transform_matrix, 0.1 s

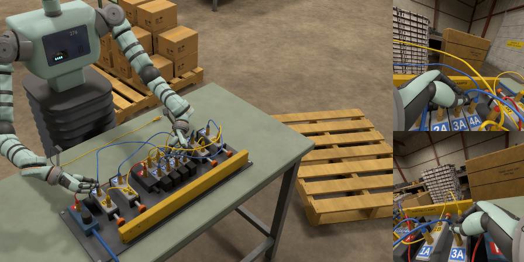R 581 -208 106, 17 85 -51, 98 -18 2, 0, tips 18 35 105, 15 43 106, 5 36 56. L 645 56 112, 4 -86 -52, -100 -4 0, 0, tips 15 -32 105, 16 -41 105, 5 -37 58. Base. Camera 1435 -538 1036, -57 53 -63, 67 75 2
right matrix: 0.077 0.983 0.165 0.581 0.499 -0.181 0.847 -0.208 0.863 0.018 -0.505 0.106; gripper: 0.000; thumb: 0.018 0.035 0.105; index: 0.015 0.043 0.106; middle: 0.005 0.036 0.056
left matrix: 0.020 -0.999 0.039 0.645 -0.516 -0.043 -0.855 0.056 0.856 -0.003 -0.517 0.112; gripper: 0.000; thumb: 0.015 -0.032 0.105; index: 0.016 -0.041 0.105; middle: 0.005 -0.037 0.058
base: 0.000 0.000 0.000

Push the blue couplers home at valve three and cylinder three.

right matrix: 0.090 0.984 0.153 0.581 0.507 -0.178 0.843 -0.207 0.857 0.002 -0.515 0.093; thumb: 0.015 0.055 0.097; index: 0.018 0.024 0.096; middle: 0.005 0.036 0.054
left matrix: 0.025 -0.999 0.037 0.647 -0.518 -0.044 -0.854 0.056 0.855 0.002 -0.519 0.108; thumb: 0.014 -0.050 0.099; index: 0.017 -0.026 0.098; middle: 0.005 -0.037 0.056
